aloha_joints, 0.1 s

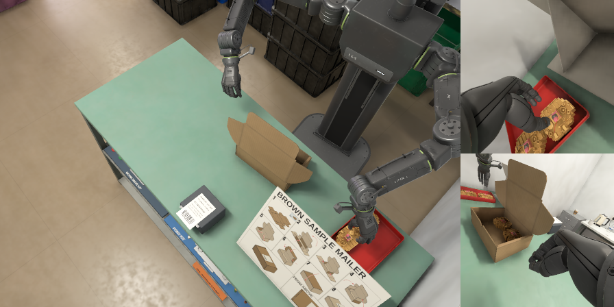R joints 79 87 -91 108 117 -37 -16, 468 -328 953, -3 36 -93, 91 40 13, 0, tips 13 35 104, 18 42 105, 3 41 104, -11 42 102, -23 44 92. L joints 99 30 -124 66 79 -75 111, 639 297 908, -3 -10 -99, -35 -93 10, 31, tips 13 -17 105, 17 -61 105, 3 -61 106, -10 -62 102, -23 -64 91. Torso joints 714. Base. Camera 1203 162 2084, -40 -27 -88, -63 78 4
[1.731, 0.517, -2.173, 1.161, 1.371, -1.301, 1.933, 0.39, 0.013, -0.017, 0.105, 0.017, -0.061, 0.105, 0.003, -0.061, 0.106, -0.010, -0.062, 0.102, -0.023, -0.064, 0.091, 1.371, 1.526, -1.593, 1.885, 2.038, -0.643, -0.273, 0.00, 0.013, 0.035, 0.104, 0.018, 0.042, 0.105, 0.003, 0.041, 0.104, -0.011, 0.042, 0.102, -0.023, 0.044, 0.092, 0.714, 0.000, 0.000, 0.000]

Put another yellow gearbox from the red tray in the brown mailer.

[1.687, 0.508, -2.173, 1.139, 1.355, -1.259, 1.933, 0.37, 0.013, -0.018, 0.105, 0.017, -0.060, 0.105, 0.003, -0.060, 0.106, -0.010, -0.061, 0.102, -0.023, -0.063, 0.091, 1.371, 1.524, -1.593, 1.883, 2.038, -0.644, -0.272, 0.00, 0.013, 0.038, 0.103, 0.018, 0.040, 0.105, 0.003, 0.041, 0.105, -0.011, 0.043, 0.102, -0.023, 0.044, 0.092, 0.713, 0.000, 0.000, 0.000]
